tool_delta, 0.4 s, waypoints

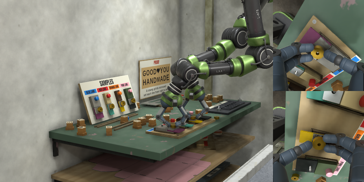R 250 399 1720, -6 100 1, -97 -6 25, 20, tips 0 -20 130, 12 17 131, -12 17 131. L 146 400 1571, 5 100 0, -100 5 0, 18, tips 0 18 129, 12 -17 130, -12 -17 130. Base. Camera 435, 0 16 99, 100 1 0

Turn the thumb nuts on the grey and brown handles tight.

R500500503500497546483t500506497i500497498m500497498 L499500503501505597485t500492496i500506498m500507497 B500501500
